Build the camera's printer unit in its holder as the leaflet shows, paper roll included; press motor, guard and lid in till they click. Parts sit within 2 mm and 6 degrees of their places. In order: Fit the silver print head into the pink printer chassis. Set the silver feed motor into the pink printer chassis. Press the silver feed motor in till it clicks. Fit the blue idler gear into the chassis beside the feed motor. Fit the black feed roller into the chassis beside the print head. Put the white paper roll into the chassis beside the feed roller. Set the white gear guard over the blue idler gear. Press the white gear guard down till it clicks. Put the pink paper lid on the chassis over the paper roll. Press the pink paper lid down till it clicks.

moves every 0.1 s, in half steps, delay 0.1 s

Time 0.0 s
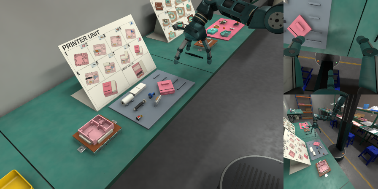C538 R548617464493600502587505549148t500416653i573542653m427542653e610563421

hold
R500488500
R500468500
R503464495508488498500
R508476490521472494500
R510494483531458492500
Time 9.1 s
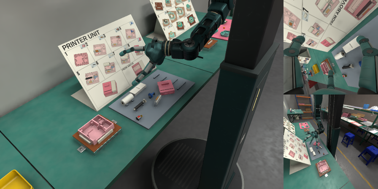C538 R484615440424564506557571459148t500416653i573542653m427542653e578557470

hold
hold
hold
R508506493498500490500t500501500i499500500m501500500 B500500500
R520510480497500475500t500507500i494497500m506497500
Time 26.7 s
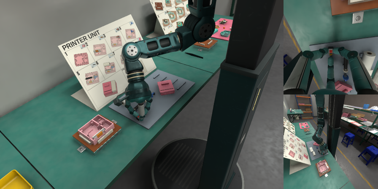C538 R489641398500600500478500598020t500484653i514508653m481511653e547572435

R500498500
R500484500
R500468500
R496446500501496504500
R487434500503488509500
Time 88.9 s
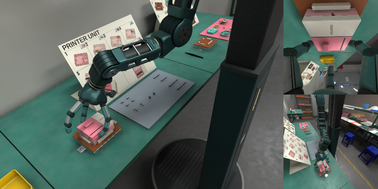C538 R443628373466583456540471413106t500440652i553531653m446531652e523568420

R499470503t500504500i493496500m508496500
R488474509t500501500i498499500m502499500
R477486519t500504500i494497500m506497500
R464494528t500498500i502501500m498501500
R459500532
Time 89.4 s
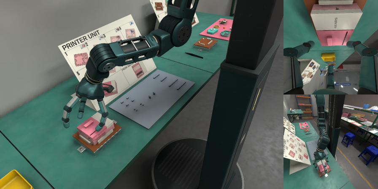C538 R439623376466583456540471413097t500443652i549528653m451528652e521568421

R468506524t500498500
R485512512
R497514503
R500512500
R500514500
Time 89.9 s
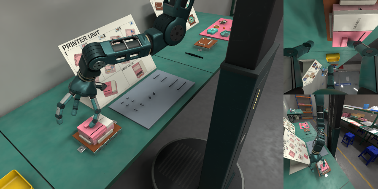C538 R434624380466583456540470413101t500441653i551529652m449529652e518567421

R500518500
R500518500501502502500i502501501
Ri502501501
hold
Ri502501501
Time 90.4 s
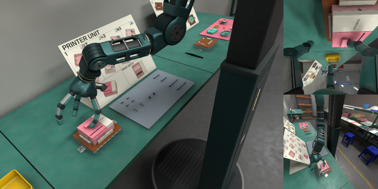C538 R434625380466583455539469413101t500441652i550529652m449529652e518566421

R500512500t500498500i504503501m498501500
R500500500t500492500i510506501m493504500
R503482501t500487500i517510501m489507500
R517458505500500511500t500485500i524514498m485508500
R532440512495500521500t500483500i518510498m484509500
R547436517493500526500t500490501i508505500
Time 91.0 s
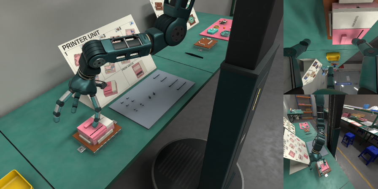C538 R435619380462581455540471413135t500426653i569540652m436537653e525569424

R551438517491500527500t500494501
R541450513491500522500t500495499i498499501
R528466507494500517500t500497499
R514484503t500499499
hold
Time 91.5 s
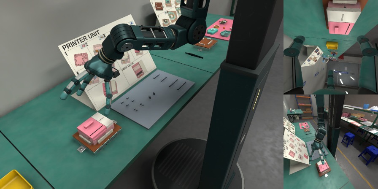C538 R446606384447569451545474415148t500415652i573542652m427542653e539572432

R500498500
R500500500
hold
hold
hold
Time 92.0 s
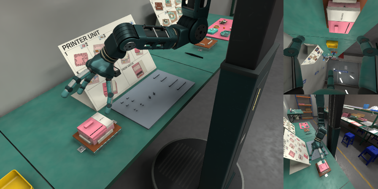C538 R446606384447569451546474415148t500416652i573542652m427542653e539572432

hold
hold
hold
hold
hold
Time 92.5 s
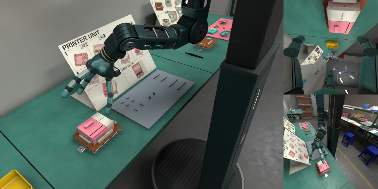C538 R446606384447569451546474415148t500416652i573542652m427542653e539572432

hold
hold
hold
hold
hold
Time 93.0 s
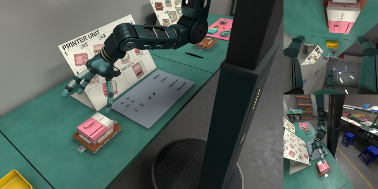C538 R446606384447569451546474415148t500416652i573542652m427542653e539572432

done
